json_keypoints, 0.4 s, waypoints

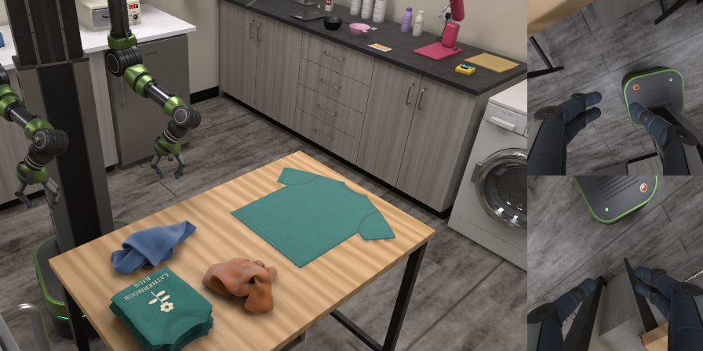R 362 -178 870, 0 0 -100, 37 93 0, 52, tips 0 -35 145, 12 34 147, -12 34 147. L 355 256 848, -1 0 -100, -32 -95 0, 36, tips 0 27 146, 12 -26 146, -12 -26 146. Base. Camera 1778 -255 1851, -70 45 -56, 51 86 5
{"right": {"points": [361.9, -178.2, 990.2, 348.5, -211.6, 870.2, 375.2, -144.5, 870.3], "thumb": [0.0, -34.9, 145.5], "index": [11.5, 34.4, 146.9], "middle": [-11.5, 34.4, 146.9]}, "left": {"points": [356.1, 255.6, 967.9, 346.5, 229.1, 848.0, 364.3, 282.1, 847.9], "thumb": [0.0, 27.0, 145.8], "index": [11.5, -25.9, 146.3], "middle": [-11.5, -25.9, 146.3]}, "base": [0.0, 0.0, 0.000]}

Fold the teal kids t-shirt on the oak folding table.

{"right": {"points": [379.0, -204.3, 1041.4, 384.0, -240.4, 921.4, 372.9, -168.5, 921.3], "thumb": [0.0, -35.2, 145.5], "index": [11.5, 34.7, 147.0], "middle": [-11.5, 34.7, 147.0]}, "left": {"points": [380.9, 272.8, 1035.6, 387.1, 245.4, 915.5, 374.4, 300.7, 915.7], "thumb": [0.0, 27.4, 145.8], "index": [11.5, -26.6, 146.6], "middle": [-11.5, -26.6, 146.6]}}
